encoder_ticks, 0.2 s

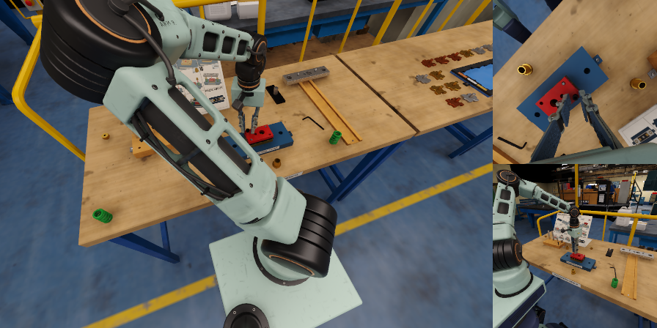R joints -48 48 -76 116 54 62 153, 448 -63 88, 0 0 -100, 45 89 0, 22. Torso joints 382. Base. Camera -15 112 624, 50 -18 -85, -34 -94 0
1507,2591,1189,3373,2665,2757,3784,22,382,0,0,2048

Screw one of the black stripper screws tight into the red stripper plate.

1528,2533,1242,3377,2612,2705,3527,22,383,0,0,2048
